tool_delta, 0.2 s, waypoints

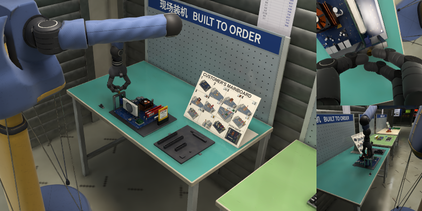R -236 1181 1999, 0 100 1, -96 0 -29, 0, tips 0 -13 160, 15 14 162, -15 -1 155. Base. Camera 1309, 0 54 84, 100 -1 0

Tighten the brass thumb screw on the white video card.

R504498501499501550500t500520485i500480487m500495496 B500500500
